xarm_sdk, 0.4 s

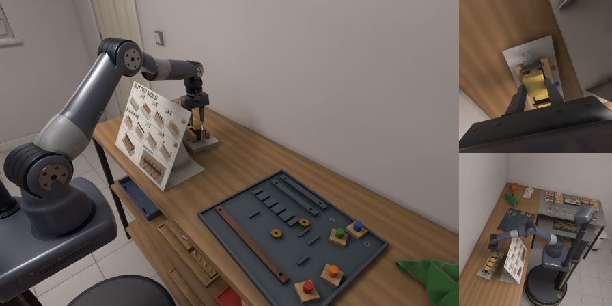R 654 180 105, 0 0 -100, -98 19 0, 41. Base. Camera 69 -692 649, 55 61 -57, 74 -67 0
arm.set_servo_cartesian([654.0, 179.8, 104.7, 179.8, -0.2, -100.9])
arm.set_gripper_position(313)
base.move(0.0, 0.0, 0.0)

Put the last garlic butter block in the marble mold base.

arm.set_servo_cartesian([654.0, 179.4, 101.8, 179.8, -0.2, -100.9])
arm.set_gripper_position(298)
